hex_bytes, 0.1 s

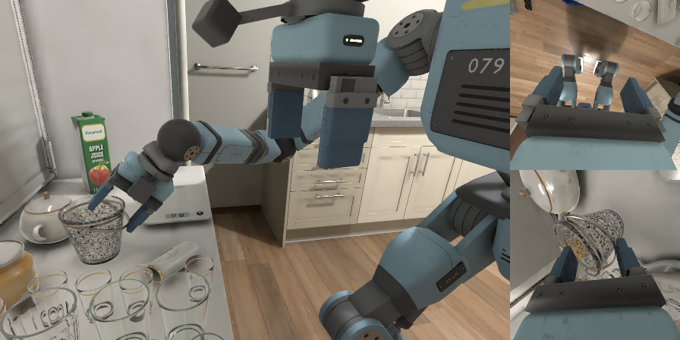R -240 258 458, -65 73 -21, 70 68 23, 64. L 56 66 280, 0 100 0, -36 0 93, 94. Camera 1078, 1 34 94, 100 -4 0

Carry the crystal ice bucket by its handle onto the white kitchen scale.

80A7BD79880080080051B800801800800800800000
